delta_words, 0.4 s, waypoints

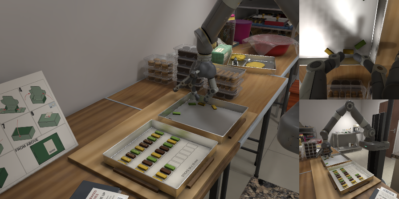R 234 550 1188, 1 100 -1, -77 1 63, 23, tips 0 -24 176, 30 125 157, 0 22 178, -30 124 157. Camera 608, 0 43 90, 100 1 0

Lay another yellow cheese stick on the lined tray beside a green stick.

R left 1 down 16 away 1 tipaway 0 close 13t500507500i500500500m500494500r500499500
